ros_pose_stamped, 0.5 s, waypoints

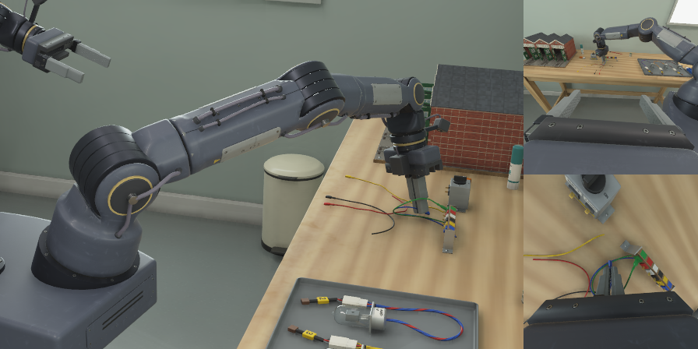R 602 -550 888, -5 -28 -96, -50 -82 26, 2. L 427 91 1121, 16 -93 -34, -99 -15 -3, 110. Camera -887 -840 1504, 86 37 -35, 40 -92 3
right_pose: {position: {x: 0.6021, y: -0.5496, z: 0.8878}, orientation: {x: 0.955, y: -0.262, z: 0.014, w: 0.141}}
right_gripper: {position: 0.0023}
left_pose: {position: {x: 0.4272, y: 0.0913, z: 1.1214}, orientation: {x: 0.616, y: -0.541, z: 0.444, w: 0.362}}
left_gripper: {position: 0.1100}

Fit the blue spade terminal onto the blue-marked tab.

right_pose: {position: {x: 0.6065, y: -0.5401, z: 0.9550}, orientation: {x: 0.908, y: -0.389, z: 0.053, w: 0.147}}
right_gripper: {position: 0.0003}
left_pose: {position: {x: 0.4272, y: 0.0915, z: 1.1215}, orientation: {x: 0.616, y: -0.541, z: 0.445, w: 0.362}}
